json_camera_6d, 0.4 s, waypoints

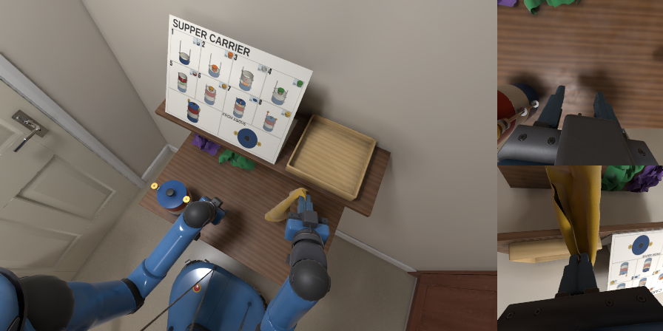R 151 96 656, 14 -58 80, -99 -16 5, 5. L -113 161 913, 15 9 98, 79 59 -18, 50. Base. Camera 1037, 2 -40 -92
{"right": {"position": [0.151, 0.096, 0.656], "rotation": [-0.099, 0.798, 0.595, -0.985, -0.163, 0.054], "gripper": 0.005}, "left": {"position": [-0.113, 0.161, 0.913], "rotation": [0.600, -0.800, -0.017, 0.785, 0.593, -0.178], "gripper": 0.050}, "base": [0.000, 0.000, 0.000]}

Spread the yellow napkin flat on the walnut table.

{"right": {"position": [0.147, 0.094, 0.655], "rotation": [-0.120, 0.794, 0.595, -0.977, -0.200, 0.070], "gripper": 0.003}, "left": {"position": [-0.099, 0.170, 0.900], "rotation": [0.596, -0.791, -0.137, 0.763, 0.612, -0.208], "gripper": 0.050}, "base": [0.000, 0.000, 0.000]}
